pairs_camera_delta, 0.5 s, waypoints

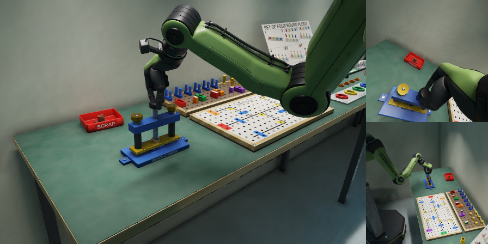R -71 -53 744, -4 91 41, -46 -37 80, 15, tips 15 25 124, 15 64 125, 7 45 63, -11 43 56. Base. Camera 1174, 2 -91 -42

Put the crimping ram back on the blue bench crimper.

position x=-1 y=+1 z=+1 rotation rx=-0.1 ry=+0.1 rz=+0.0 grip=+5 thumb thumb_x=+0 thumb_y=-4 thumb_z=+0 index index_x=+0 index_y=+4 index_z=+0 middle middle_x=+0 middle_y=+0 middle_z=+0 ring ring_x=+0 ring_y=+0 ring_z=+0
